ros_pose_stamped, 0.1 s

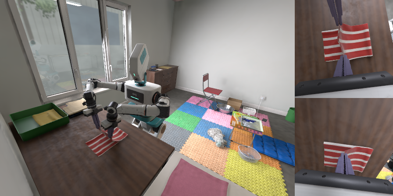R 487 -76 856, 0 25 -97, -100 0 0, 3. L 488 78 857, 0 -24 -97, -100 0 0, 3. Base. Camera 886 698 1478, -73 -55 -41, -61 79 3
right_pose: {position: {x: 0.4869, y: -0.0764, z: 0.8564}, orientation: {x: -0.701, y: 0.702, z: 0.089, w: 0.087}}
right_gripper: {position: 0.0027}
left_pose: {position: {x: 0.4883, y: 0.0782, z: 0.8574}, orientation: {x: 0.701, y: -0.703, z: 0.086, w: 0.088}}
left_gripper: {position: 0.0028}
base: {forward: 0.0000, left: 0.0000, turn_left: 0.000}

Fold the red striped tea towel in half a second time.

right_pose: {position: {x: 0.4966, y: -0.0762, z: 0.8494}, orientation: {x: -0.700, y: 0.703, z: 0.095, w: 0.076}}
right_gripper: {position: 0.0038}
left_pose: {position: {x: 0.4995, y: 0.0786, z: 0.8504}, orientation: {x: 0.705, y: -0.698, z: 0.076, w: 0.099}}
left_gripper: {position: 0.0043}
base: {forward: -0.0001, left: 0.0000, turn_left: 0.000}
